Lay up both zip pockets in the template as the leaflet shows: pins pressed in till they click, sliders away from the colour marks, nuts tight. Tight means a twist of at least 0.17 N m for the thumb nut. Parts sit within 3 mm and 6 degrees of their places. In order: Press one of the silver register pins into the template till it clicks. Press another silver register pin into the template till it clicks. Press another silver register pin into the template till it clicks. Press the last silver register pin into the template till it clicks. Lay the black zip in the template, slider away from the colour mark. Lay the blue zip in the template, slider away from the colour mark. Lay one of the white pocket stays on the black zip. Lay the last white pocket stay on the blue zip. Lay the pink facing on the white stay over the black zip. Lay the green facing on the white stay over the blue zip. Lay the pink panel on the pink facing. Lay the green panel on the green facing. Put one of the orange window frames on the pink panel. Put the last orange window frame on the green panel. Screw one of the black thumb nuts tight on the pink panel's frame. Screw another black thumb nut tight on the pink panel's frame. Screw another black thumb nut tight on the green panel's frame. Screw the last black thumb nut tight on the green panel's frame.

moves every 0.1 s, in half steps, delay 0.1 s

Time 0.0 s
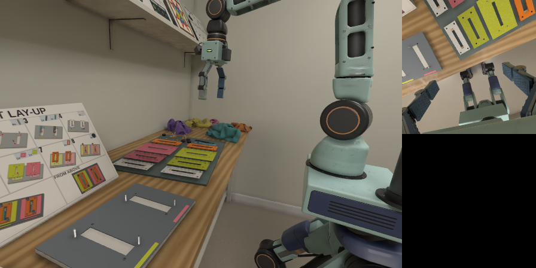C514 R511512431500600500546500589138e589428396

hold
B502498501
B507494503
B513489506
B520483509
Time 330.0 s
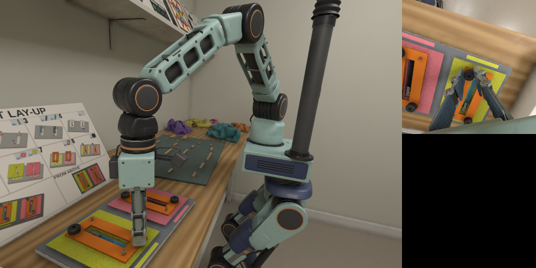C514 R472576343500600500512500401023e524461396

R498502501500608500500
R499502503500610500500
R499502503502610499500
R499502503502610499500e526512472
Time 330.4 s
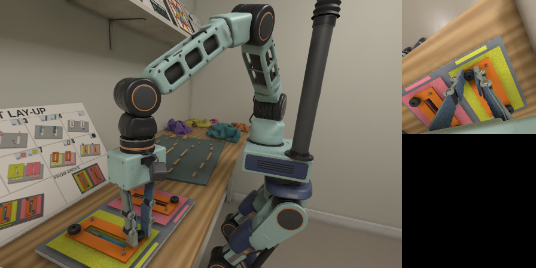C514 R472576343500600499435500424023e529462391

R499502504502608499500
R501502504503608501500
R501502504502610499500
R501502504502610499500e525518473
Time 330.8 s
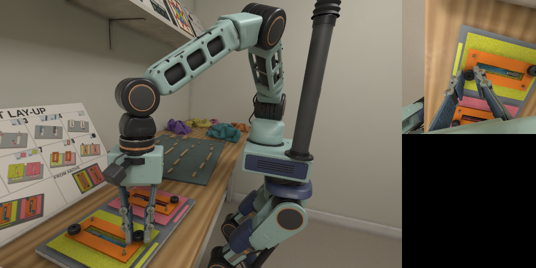C514 R471576342500600499400500498023e534464386

R503504503502608499500
R503504503502608499500
R503504503501610497500e521522476
R505504503501608497500
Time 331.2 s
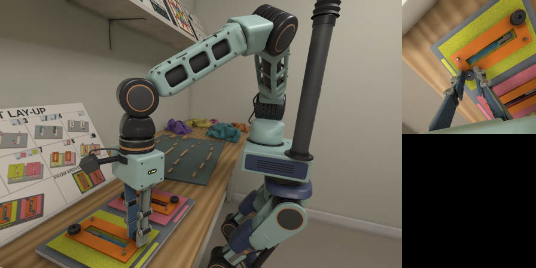C514 R471576342499600499432500573023e539467381

R505504503502608499500
R506504500502608499500e522524478
R506504500501608497500
R506504498501610497500
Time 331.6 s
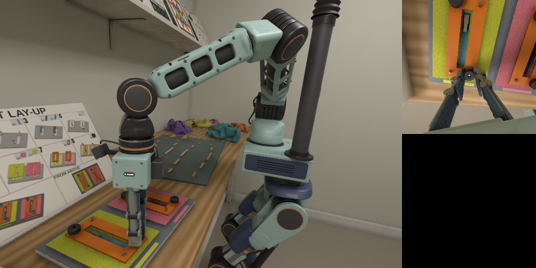C514 R471576343499600500507501600023e544472377

R506504498502608499500e520526478
R505506496500608500500
R505506496500608500500
R505506496500610500500e517530482
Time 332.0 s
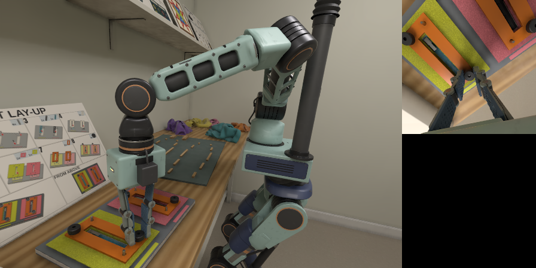C514 R471576343500600500579500561023e547476373

R503506495500608500500
R503506495500608500500
R500506494500610500500e512528485
R500506494500610500500e513534483
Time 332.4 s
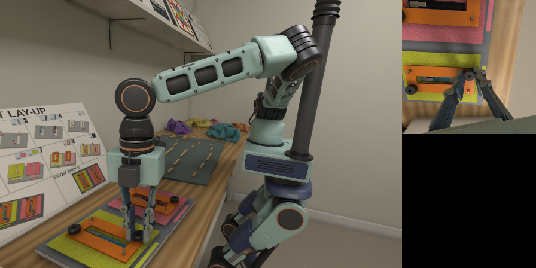C514 R471576343500600500599500483023e550481370

R499506496500606500500e513538483
R499506498500580500500
R502506499502554499500
R502506499502540499500
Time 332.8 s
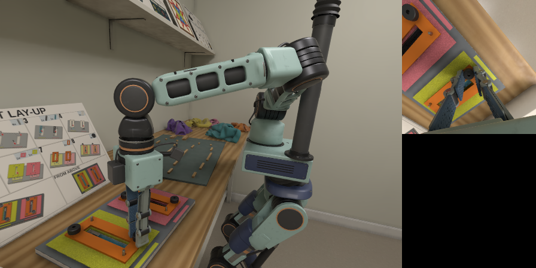C514 R471576342500600499563500422023e553488367

R502506499502536499500
R502508499502536499500
R501510504502538499515e514564478
R501508502502526499513e520592472
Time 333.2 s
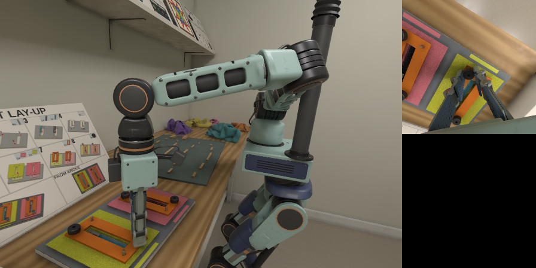C514 R471576342500600499539499408023e553489367

R503508501e509560484
Re501520496
hold
hold
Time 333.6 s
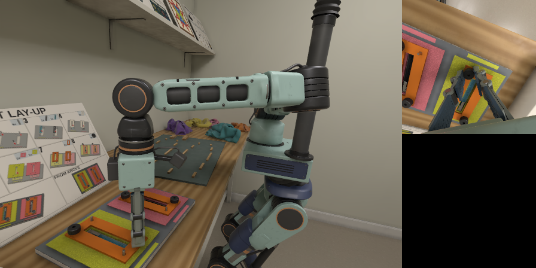C514 R471576342499600499529499404027e556500363

hold
hold
hold
R501508504501456497500
R501508504501412497500e494492502
